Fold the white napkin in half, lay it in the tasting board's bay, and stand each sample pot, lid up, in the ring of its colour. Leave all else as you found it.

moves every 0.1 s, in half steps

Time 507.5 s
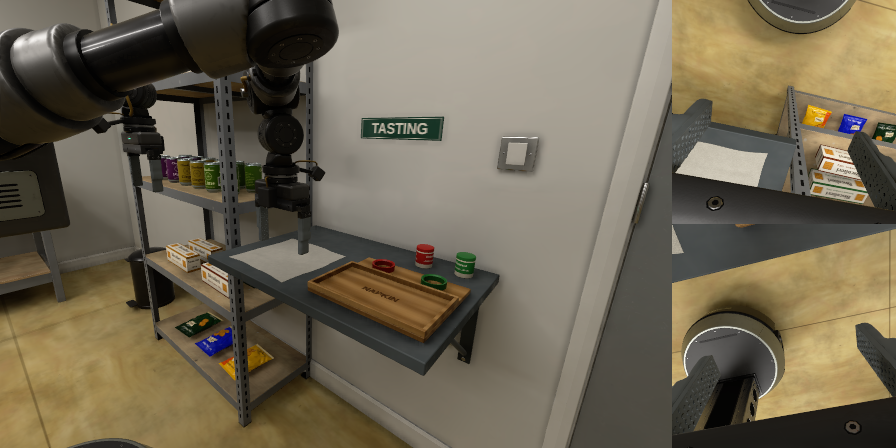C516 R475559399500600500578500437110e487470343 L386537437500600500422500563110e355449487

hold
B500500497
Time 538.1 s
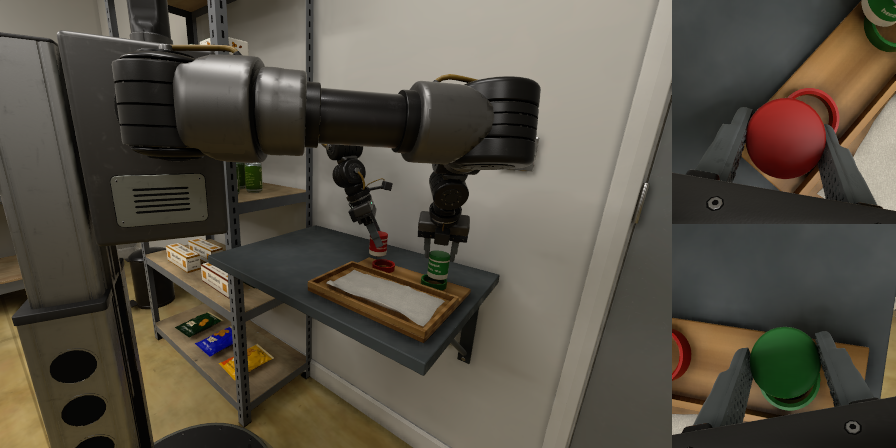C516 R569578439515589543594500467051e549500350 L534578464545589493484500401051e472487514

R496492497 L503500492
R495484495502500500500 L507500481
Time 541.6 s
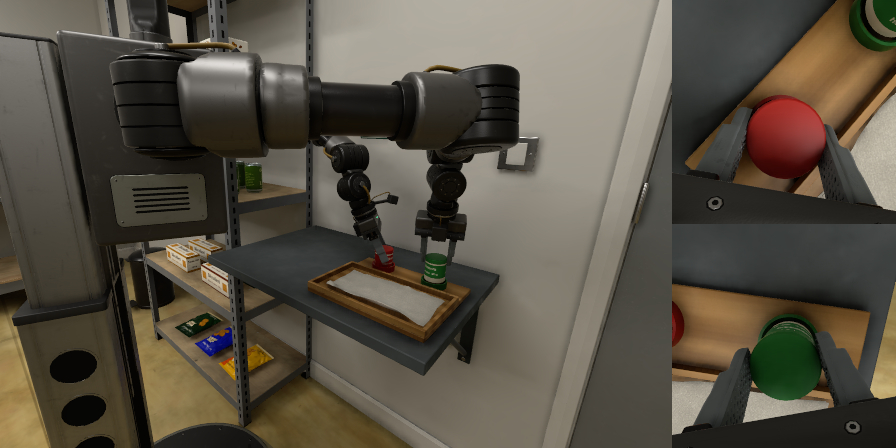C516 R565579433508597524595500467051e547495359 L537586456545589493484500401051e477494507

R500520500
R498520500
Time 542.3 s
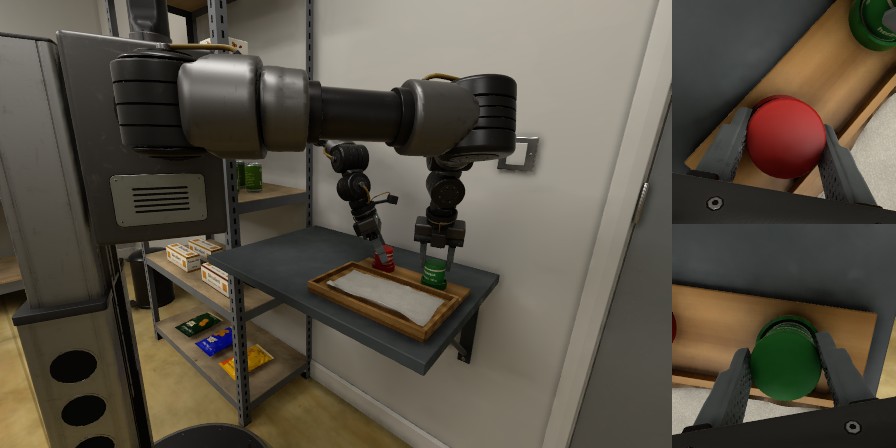C516 R565582434508597524595500468051e547498360 L537586456545589493484500401051e477494507

hold
hold
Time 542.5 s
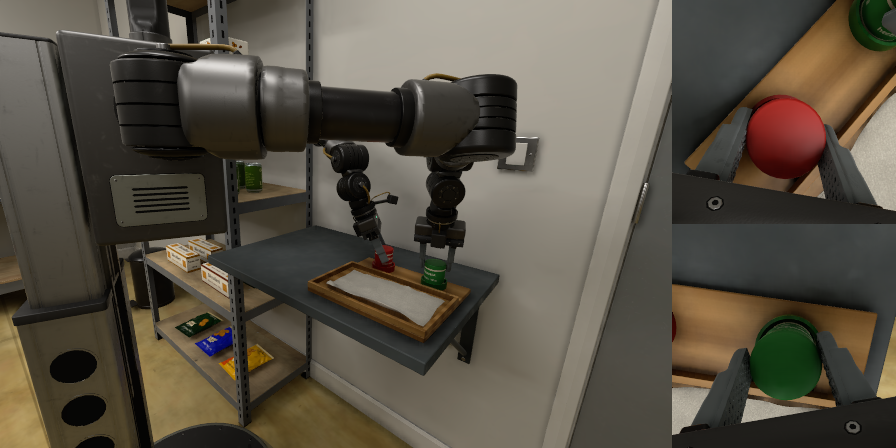C516 R565583433508597524595500468060e547498359 L537586456545589493484500401054e477494507

hold
hold
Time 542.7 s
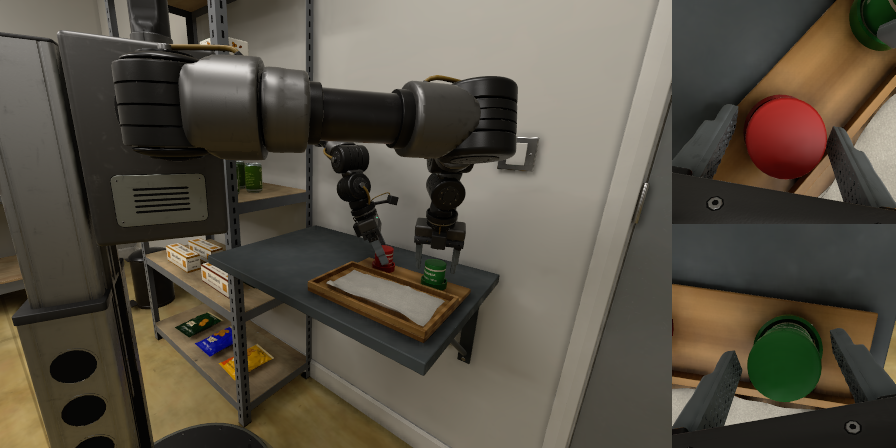C516 R565583433508597524595500468073e547499359 L537586456545589493484500401072e477494507

L500498500
R498488498 L496488499
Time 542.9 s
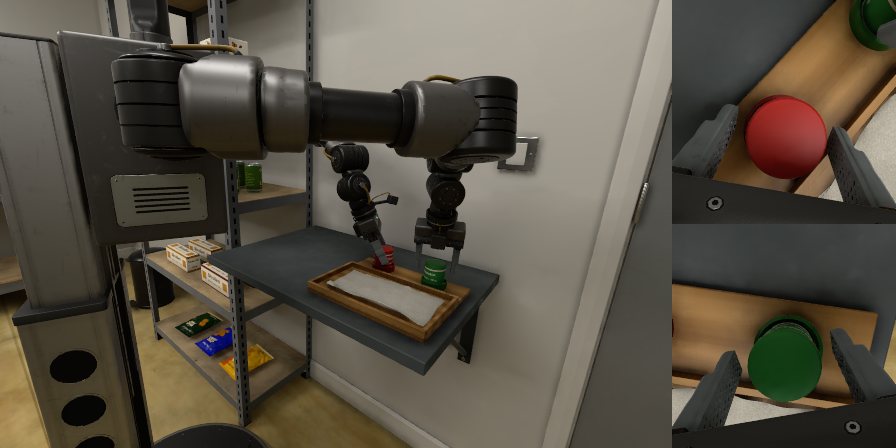C516 R565583433508597524595500468073e547499359 L537586456545589493484500401072e477494507

R497472494 L490472503
R495444489e502458482 L479448503
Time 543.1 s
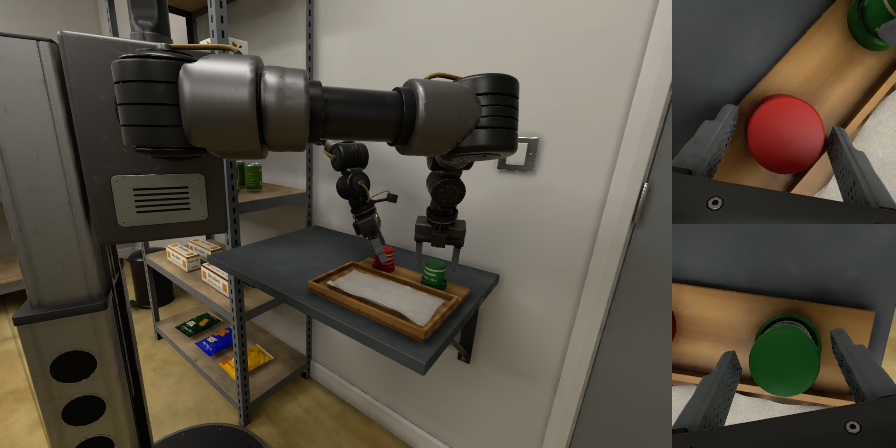C516 R565581433508597524595500467073e548497358 L537584456545589493484500401072e477492508

R492418483 L469422504e484434514
R494398483 L467404504e480418512
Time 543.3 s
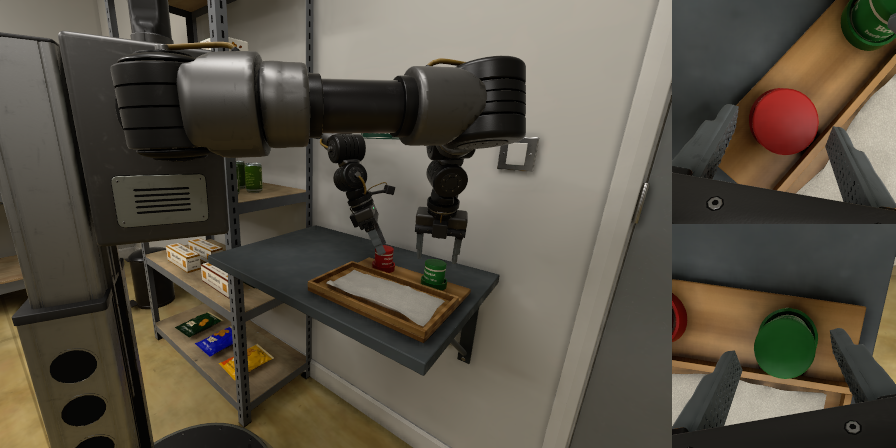C516 R565574431508597525595500467073e548492356 L534577456545589493484500401072e475487509

R494394487 L475398505
R497410494 L486412502
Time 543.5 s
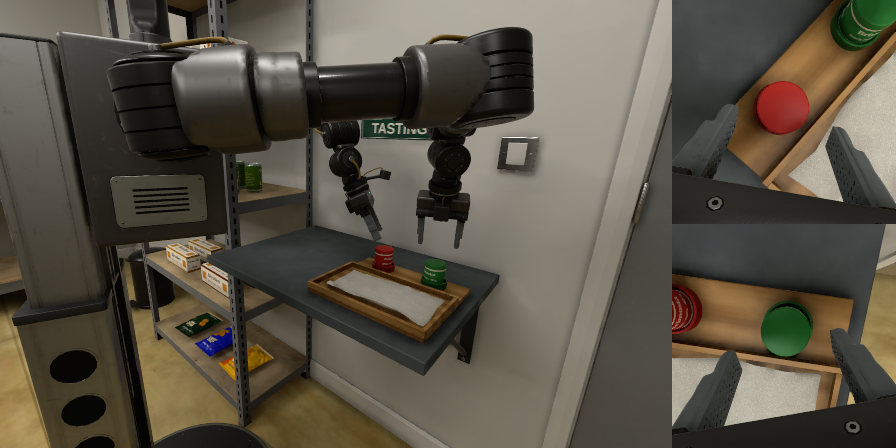C516 R564563430509596525595500467073e547485354 L531567457545589493484500401072e473478511

R498440498 L496440501
R500470500 L500470500
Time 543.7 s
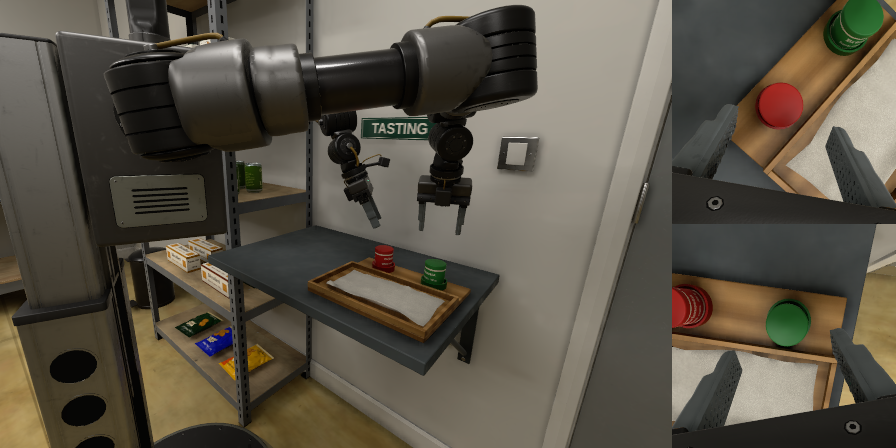C516 R564556430509597525595500467073e547481354 L530560457545589493484500401072e471473511

hold
R502498500
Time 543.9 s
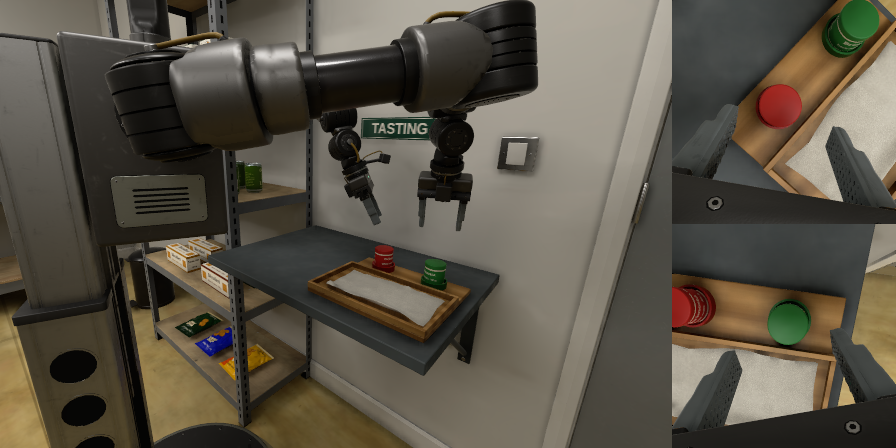C516 R564555430508597525595500468073e547480354 L530558457545589493484500401072e471472511

L500500500
hold
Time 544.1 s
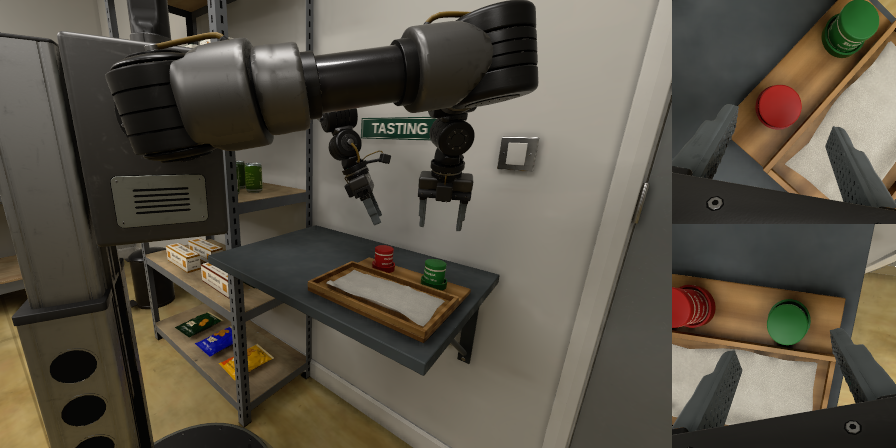C516 R564555430508597524595500468073e547480354 L531558457545589493484500401072e471472511

hold
hold
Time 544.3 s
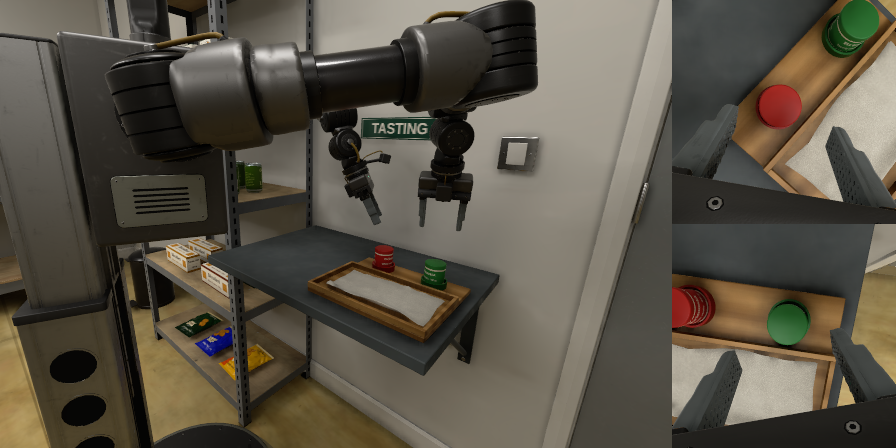C516 R564555430508597524595500468073e547480354 L530558457545589493484500401072e471472511

hold
hold
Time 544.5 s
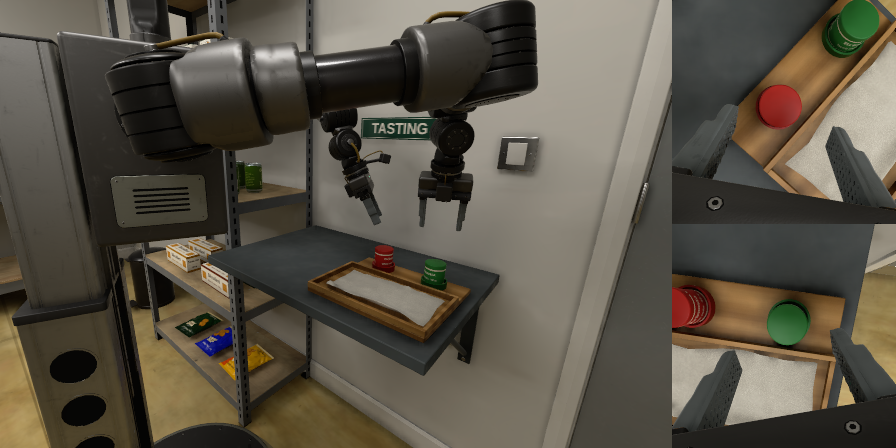C516 R564555430508597524595500468073e547480354 L531558457545589493484500401072e471472511

hold
hold
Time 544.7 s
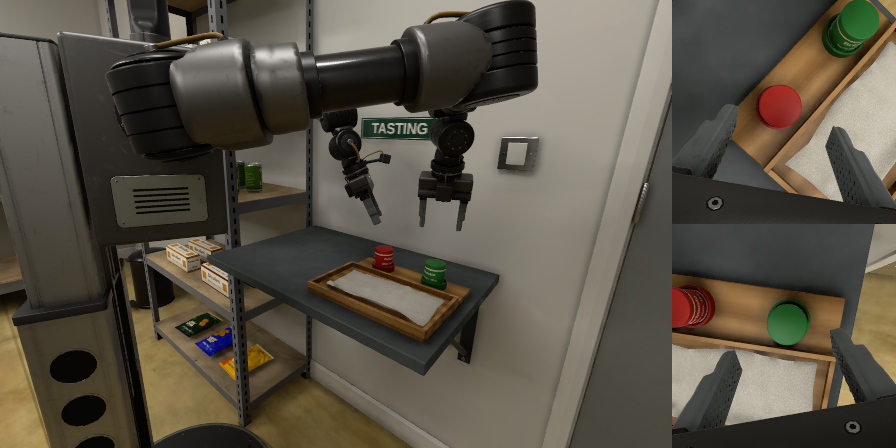C516 R564555430508597524595500468073e547480354 L531558457545589493484500401072e471472511

done
